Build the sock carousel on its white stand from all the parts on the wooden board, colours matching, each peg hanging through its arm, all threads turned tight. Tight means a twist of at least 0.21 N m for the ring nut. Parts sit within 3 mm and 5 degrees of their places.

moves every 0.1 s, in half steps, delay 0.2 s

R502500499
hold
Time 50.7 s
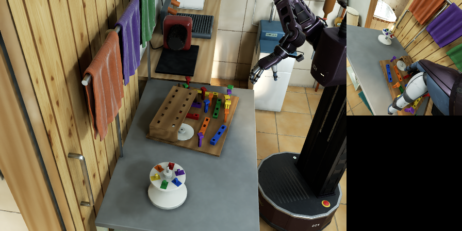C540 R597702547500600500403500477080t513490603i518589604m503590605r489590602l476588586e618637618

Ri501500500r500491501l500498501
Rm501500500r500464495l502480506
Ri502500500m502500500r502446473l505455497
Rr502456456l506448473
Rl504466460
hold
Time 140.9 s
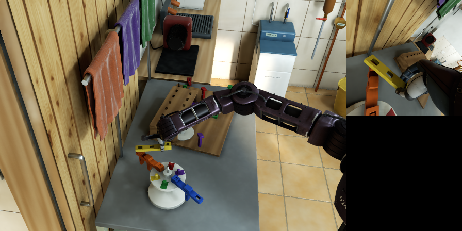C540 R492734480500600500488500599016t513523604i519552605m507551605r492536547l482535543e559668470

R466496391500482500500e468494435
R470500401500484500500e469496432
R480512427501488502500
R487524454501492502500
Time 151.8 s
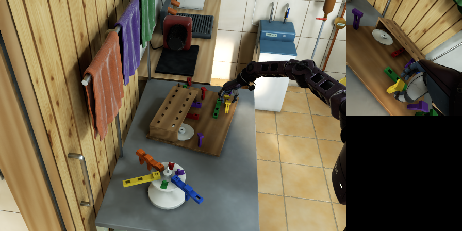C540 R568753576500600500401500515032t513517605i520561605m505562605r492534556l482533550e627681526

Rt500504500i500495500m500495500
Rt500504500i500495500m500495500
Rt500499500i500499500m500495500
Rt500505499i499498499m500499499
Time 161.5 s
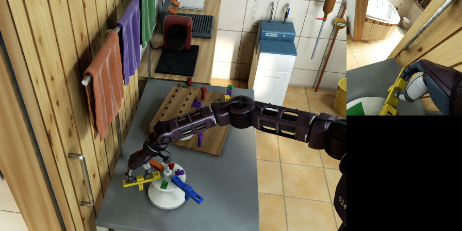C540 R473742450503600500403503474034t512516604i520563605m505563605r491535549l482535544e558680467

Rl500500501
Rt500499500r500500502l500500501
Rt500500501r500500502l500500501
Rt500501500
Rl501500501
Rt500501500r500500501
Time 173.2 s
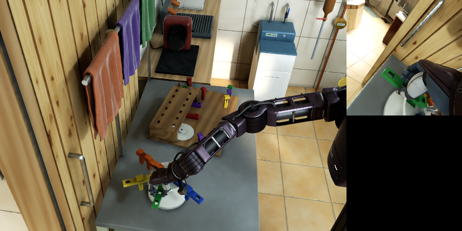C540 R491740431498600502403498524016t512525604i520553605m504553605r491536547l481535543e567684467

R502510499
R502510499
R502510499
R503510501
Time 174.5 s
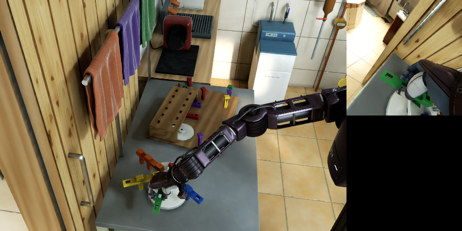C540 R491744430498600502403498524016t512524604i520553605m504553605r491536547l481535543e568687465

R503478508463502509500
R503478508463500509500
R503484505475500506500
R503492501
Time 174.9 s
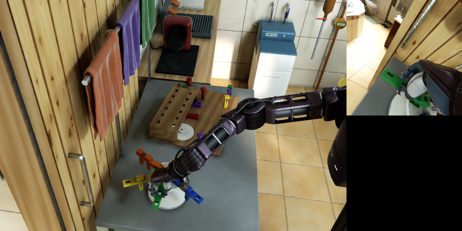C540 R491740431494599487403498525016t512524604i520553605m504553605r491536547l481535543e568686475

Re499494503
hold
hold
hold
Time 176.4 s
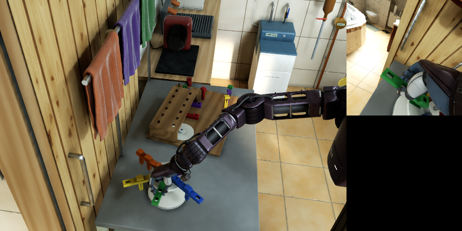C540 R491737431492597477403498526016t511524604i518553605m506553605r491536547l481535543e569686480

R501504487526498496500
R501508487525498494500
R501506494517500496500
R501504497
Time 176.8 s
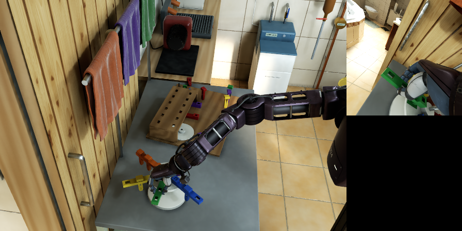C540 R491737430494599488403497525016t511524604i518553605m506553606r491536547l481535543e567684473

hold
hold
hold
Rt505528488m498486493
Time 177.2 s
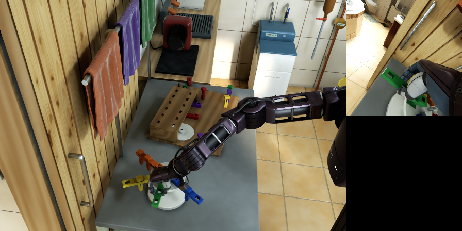C540 R491738430495600493403497525016t511524604i518553605m506553606r491536547l481535543e567684471

hold
R503500501
hold
hold
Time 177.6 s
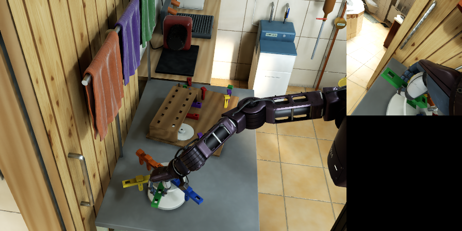C540 R491738430495600493403497525016t512524604i518553605m505553605r491536547l481535543e567684471

hold
R502498499502500499500
R501500497504498500500
R501500494509496499500
R501502494509496499500
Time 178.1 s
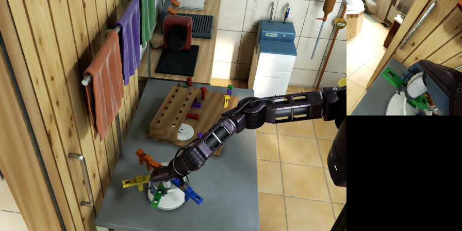C540 R491738430495600494403497525016t512524604i518553605m505553605r491536547l481535543e567684472

R502502496509496499500
R502504499506498498500
R502506499
R502508499
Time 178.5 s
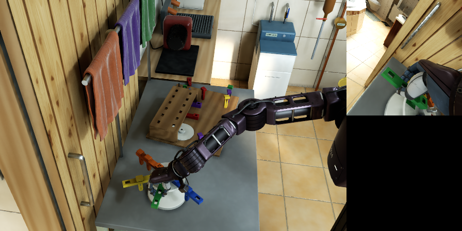C540 R491739430496600499403497522016t512524604i518553605m505553605r491536547l481535543e567684469

R502508499
R502508499
R502508499
R502508499
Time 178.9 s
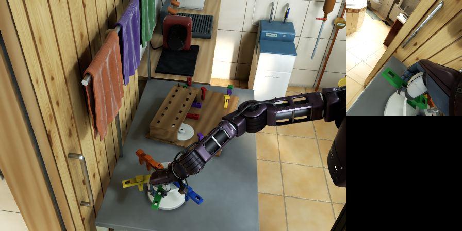C540 R491740430497600500402497522016t512524604i518553605m505553605r491536547l481535543e567685468

R502510499
R502510499
R502510499
R503510498
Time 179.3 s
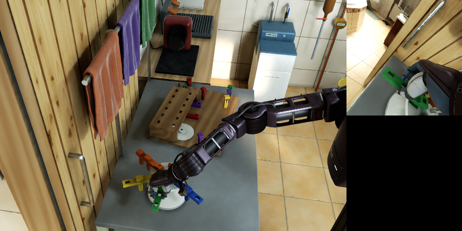C540 R491742430497600500402497522016t512524604i518553605m505553605r491536547l481535543e568686467

R503508498
R502504499
R502500499
hold
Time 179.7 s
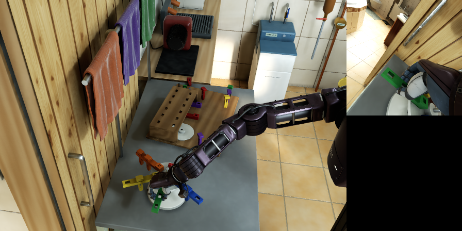C540 R491744430497600500402497522016t512524604i518553605m505553605r491536547l481535543e568687466

hold
Rt501515495i500493497m500493497
Rt501500500i500499500m500499500
R502500499t500498500i500502500m500502500
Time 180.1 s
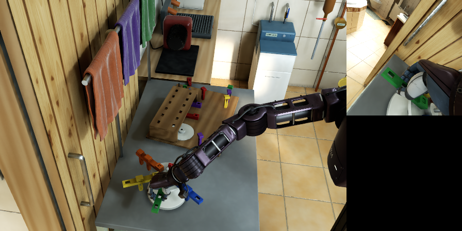C540 R491745430497600500402497522016t512524604i518553605m505553605r491536547l481535543e568687467

Rt500496500i499504500m500504500
Rt500493500i500509500m500509500r500500501l500500501
Ri501509500m500508500r500498505l500499503
Rt501497500i502504500m500505500r500499504
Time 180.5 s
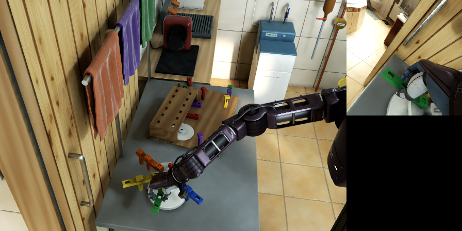C540 R491745430497600500402497522025t512520605i518558605m505557605r491536547l481535543e568687466

Rm500501500r501498504l501499504
R502498499r500500504
R502496499r500500504l500500502
Rl500500501
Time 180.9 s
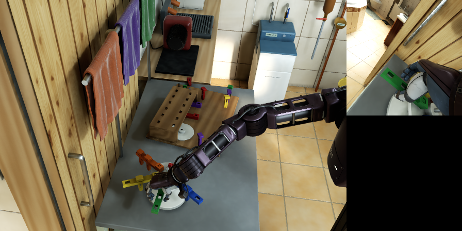C540 R491745430497600500402497522033t513516605i520562605m505562605r492534552l482534547e568687466

Rl500500501
Rr500500501
hold
Rl501500501
R503494498
R503472498
R504448502t500497500i500503500m500503500l500499501e494466520
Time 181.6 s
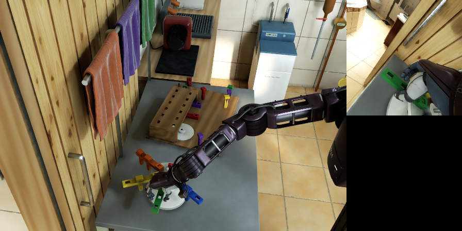C540 R491744430497600500402497522033t513516604i520562605m505562605r491534555l482534549e568687467

R512428523e491452549
R524424549502500499500
R539446580502502499500
R549474604503504498500
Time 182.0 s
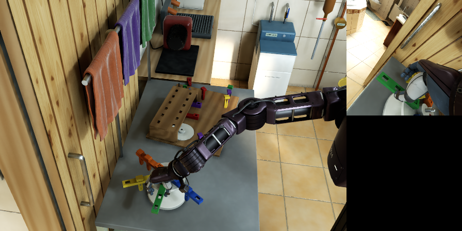C540 R492736431497600500402497522037t513515604i520564605m505564606r491534556l482533550e567682471

R554494615503504498500
R555498617503504498500e542490618
R557500616e550492613
R557500616503504498500e554488603
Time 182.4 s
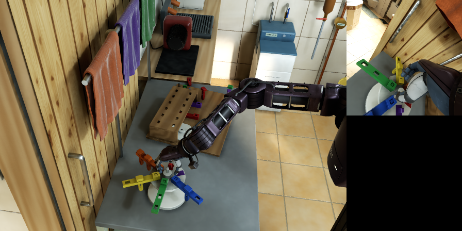C540 R501729452497600502403497524038t513514604i520565605m505565606r491534556l482533550e573677499

R557502616505504497500
R555500617
R553498613503502498500
R555500612503504498500
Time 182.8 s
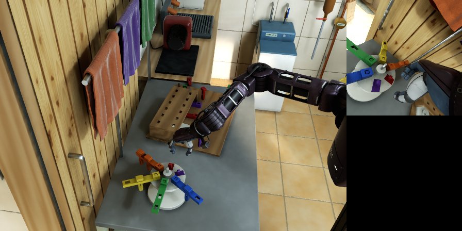C540 R511729472498600504403497526038t513514604i520565605m505565606r491534556l482533550e581676514

R555500612503504498500e580486570
R555498612503504498500e583486563
R555498612503504498500e586488557
R555500612
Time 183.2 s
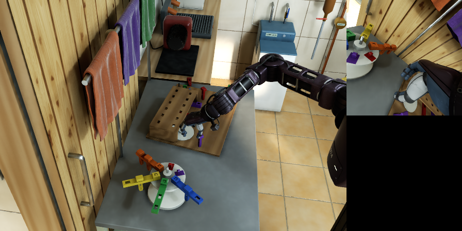C540 R522729495499600506404497528038t513514604i520565605m505565606r491534556l482533550e596675529

R553498613503502498500
R553498613505504497500
R553498613
R554500615503504498500
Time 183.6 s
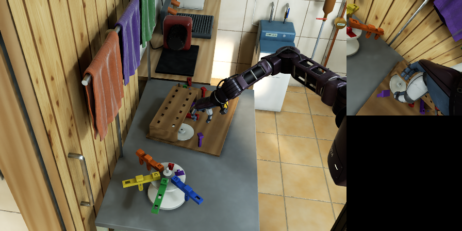C540 R532729518500600508404498529038t513514604i520565605m505565606r491534556l482533550e614673539

R556500614503504498500
R555500612503504498500
R552498612503502498500
R552498612503502498500
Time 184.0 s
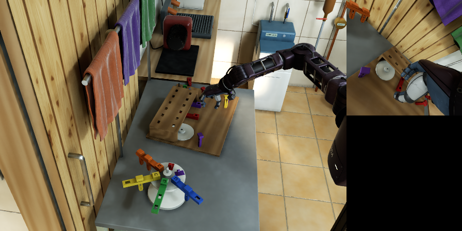C540 R543729541502599510405499532038t513514604i520565605m505565606r491534556l482533550e629672544

R553498613504504500500
R553498613504504500500
R553498613503504498500
R553498613503504498500
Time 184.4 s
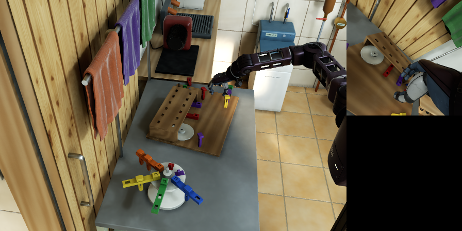C540 R554729563504599512406499534038t513514604i520565605m505565606r491534556l482533550e640671545

R552500612
R553502613506502498500
R551512607506502498500
R546526599505504497500
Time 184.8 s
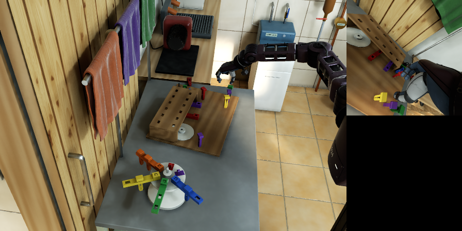C540 R566729589505599513407500536038t513514604i520565605m505565606r491534556l482533550e643671546

R532552570
R520572542
R508574516e454532491
R504558502
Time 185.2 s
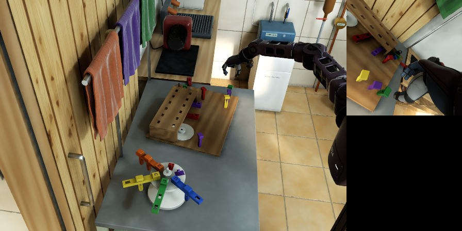C540 R574734605506599515407500538038t513514604i520565605m505565606r491534556l482533550e638674545

R501530497503500501500
hold
R500500496
hold
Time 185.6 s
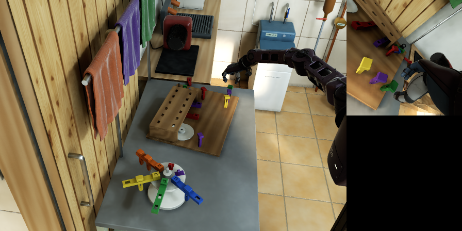C540 R575747608507599516407500538038t513514604i520565605m505565606r491534556l482533550e632679544

hold
R500512493500502500500
R499524491
R499528491499502498500
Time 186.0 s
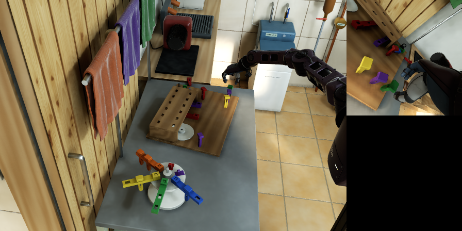C540 R575747608506598516407500538038t513514604i520565605m505565606r491534556l482533550e631679544

R501524494t500506500i500496500m500495500
R501516494500500500500
R501508497i500496500m500494500
Rt500505500i500496500m500494500
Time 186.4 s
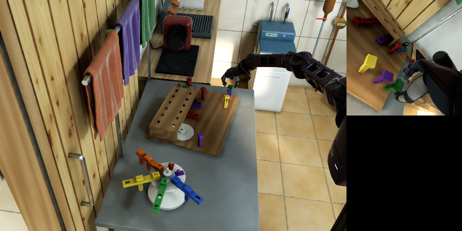C540 R574752607507599516408501539037t513514605i520564605m505564606r491534556l482533550e629682543

R500498496t500504500i500496500m500494500
Rt500504500i500496500m500494500
Rt500499500i500496501m500499500
Ri500496500m500500499
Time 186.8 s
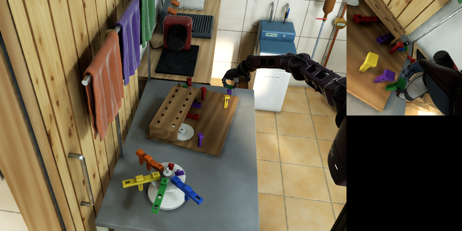C540 R574753607507599516408500539024t513521605i520559605m505557606r491534556l482533550e629683543

Rt500502499i500500499m500497499
Rt501510498i500499499m500494498r500500499l500500499
Rt501516497i499497499m500492498r500500497l501500498
Rt501518496i499494499m499492497
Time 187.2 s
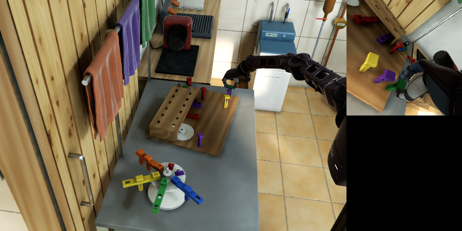C540 R574753607507599516408500539024t513519605i520556605m505555605r491534556l482533550e629683543

R500496493t501516496i499493499m499491497l501501498
Ri499493498m499490496r500500498l501500498
Rr500500498
Rt500515496r500500498l500500498
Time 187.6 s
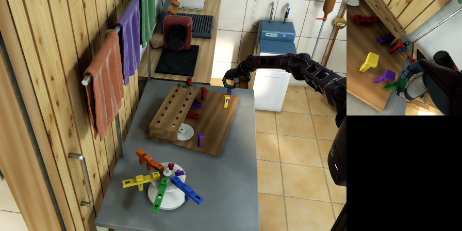C540 R574753607507599516408500539021t513522605i520557605m505555606r492534553l482533548e629683543

hold
Rr500500498l500500498
R501482497
R501456497
